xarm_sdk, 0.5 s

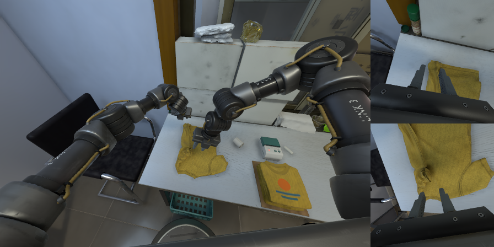R 465 -106 136, 13 23 -96, -20 -95 -26, 34. L 707 -51 126, 51 -15 -85, -30 -95 -1, 34. Base. Camera 131 -8 650, 70 -7 -71, -9 -100 0
right.set_servo_cartesian([464.7, -106.5, 136.3, -165.1, -4.5, -12.9])
right.set_gripper_position(263)
left.set_servo_cartesian([706.5, -51.2, 125.7, -179.2, -31.8, -17.9])
left.set_gripper_position(263)
base.move(0.0, 0.0, 0.0)

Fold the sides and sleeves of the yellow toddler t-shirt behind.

right.set_servo_cartesian([463.8, -111.1, 135.9, -163.6, -2.4, -18.1])
right.set_gripper_position(340)
left.set_servo_cartesian([698.5, -48.6, 125.6, -182.2, -29.7, -11.4])
